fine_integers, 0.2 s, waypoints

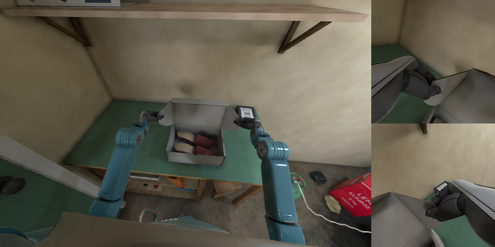R 545 -197 1037, 63 64 -43, 68 -73 -9, 0, tips 15 42 124, 21 54 125, 4 55 125. L 545 179 1038, 64 -64 -43, -67 -73 9, 0, tips 15 -40 124, 20 -52 125, 3 -53 125. Base. Head 6 48. Camera 114 8 1476, 67 7 -74, 10 -99 0
54519,-19714,103686,-21914,-7937,-13226,0,1474,4158,12444,2121,5386,12503,367,5470,12497,54506,17921,103778,21953,-7824,13274,0,1482,-3983,12405,2033,-5237,12459,302,-5305,12526,0,0,0,1050,8370

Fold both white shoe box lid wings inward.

53937,-18687,103679,-21852,-7968,-13164,0,1623,4657,12294,2071,5035,12402,367,5219,12446,53945,16896,103828,21908,-7830,13211,0,1534,-4481,12255,2033,-4935,12359,353,-5055,12425,1,-42,1,1072,8379
